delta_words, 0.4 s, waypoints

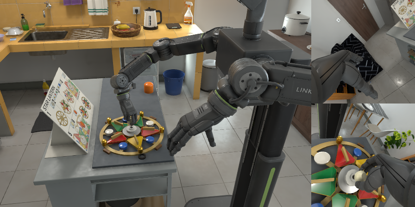R -125 734 1040, -10 98 14, 56 18 -81, 24, tips 12 19 104, 19 56 105, 5 56 105, -8 36 47, -18 35 42. L 83 404 473, 0 100 0, 99 0 10, 81, tips 13 10 103, 18 -89 104, 3 -90 105, -11 -90 102, -24 -88 86. Base. Camera 830, 0 52 85, 100 0 0

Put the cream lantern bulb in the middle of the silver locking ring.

R right 3 down 5 close 15t502522493i499489496m500488495r501499500l501499500 L away 1 tipaway 0t500500500 B500500500
